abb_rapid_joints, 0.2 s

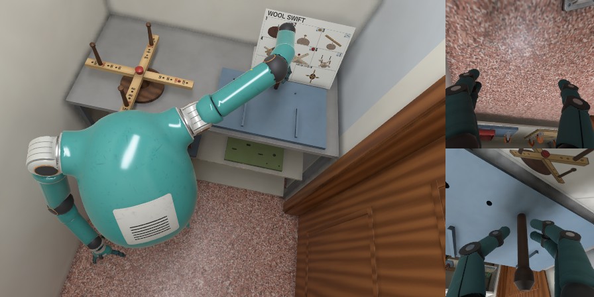R joints 50 120 -57 68 -59 87 -124, 280 -714 872, -30 0 -95, 2 -100 -1, 33, tips 0 -25 146, 12 25 147, -12 25 147. L joints 23 21 -126 38 -20 -17 -131, -166 299 233, -27 -2 -96, -18 -98 7, 126, tips 0 75 145, 12 -74 147, -12 -74 147. Torso joints 353. Base. Camera -404 -72 1873, 37 -24 -90, -33 -94 11
T_ROB_R: MoveAbsJ [50.0,120.3,-57.2,67.6,-58.9,87.0,-123.9], vmax, fine, tool0;
T_ROB_R: g_MoveTo 33.1;
T_ROB_R: Set_thumb [0.0,-25.1,145.6];
T_ROB_R: Set_index [11.5,25.2,146.5];
T_ROB_R: Set_middle [-11.5,25.1,146.5];
T_ROB_L: MoveAbsJ [23.4,21.0,-126.3,38.4,-19.8,-16.8,-131.5], vmax, fine, tool0;
T_ROB_L: g_MoveTo 126.1;
T_ROB_L: Set_thumb [0.0,75.1,145.5];
T_ROB_L: Set_index [11.5,-74.0,146.6];
T_ROB_L: Set_middle [-11.5,-74.0,146.6];
Set_torso [352.8];
Set_base [0.0,0.0,0.0];

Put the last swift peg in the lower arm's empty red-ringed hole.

T_ROB_R: MoveAbsJ [49.7,121.5,-58.9,69.0,-57.5,85.4,-124.3], vmax, fine, tool0;
T_ROB_R: g_MoveTo 11.8;
T_ROB_R: Set_thumb [0.0,-13.1,145.6];
T_ROB_R: Set_index [11.5,13.2,146.5];
T_ROB_R: Set_middle [-11.5,13.1,146.5];
Set_base [0.0,-0.1,0.0];
